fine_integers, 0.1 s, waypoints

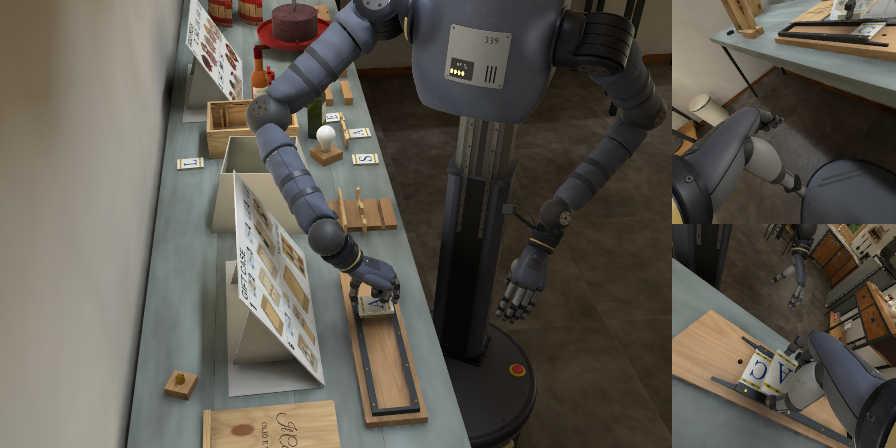R 404 -92 857, 0 0 -100, -50 87 1, 48, tips 15 4 124, 15 88 125, 6 45 63, -10 43 56, -22 42 51. L 187 150 772, 4 -31 -95, -99 -11 -1, 96, tips 15 12 123, 21 -106 124, 4 -106 125, -12 -107 122, -28 -104 102. Base. Camera 1510 298 1960, -73 -32 -61, -40 92 0
40363,-9247,85724,8071,-30329,-92,4785,1452,371,12408,1462,8808,12523,604,4503,6265,-1008,4294,5583,-2205,4186,5089,18703,14979,77224,21636,-19461,3577,9600,1510,1202,12308,2108,-10568,12423,402,-10622,12529,-1250,-10690,12154,-2810,-10439,10220,0,0,0

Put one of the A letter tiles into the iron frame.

37615,-10449,85724,8065,-30339,-83,3311,1582,2149,12350,1579,7068,12435,606,4422,6319,-1020,4319,5572,-2169,4187,5079,18696,14948,77191,21506,-19508,3603,9600,1510,1202,12308,2108,-10567,12423,402,-10620,12530,-1250,-10691,12154,-2809,-10438,10221,-11,0,-10
